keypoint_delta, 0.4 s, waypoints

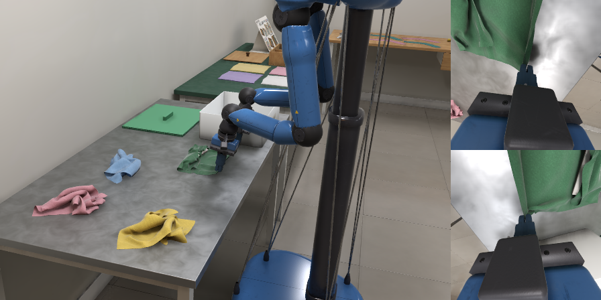R 75 771 1916, -17 98 5, -95 -18 27, 2. L 7 770 1682, -17 98 5, 94 18 -28, 2. Base. Camera 1612, 2 38 92, 100 -4 0

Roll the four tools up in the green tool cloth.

R498485500487498504496498502 L498485501488499503496500500 B500500500
